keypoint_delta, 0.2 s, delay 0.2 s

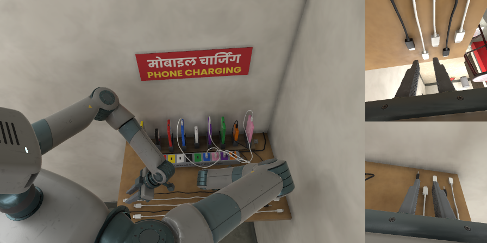R 273 1071 516, 90 43 1, 1 -1 -100, 28. L -291 1070 500, -66 76 -2, 3 0 -100, 32. Base. Camera 1962, -4 76 65, 100 6 0

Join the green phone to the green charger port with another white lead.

R502505498502497499502497499 L501505500497498500497497500
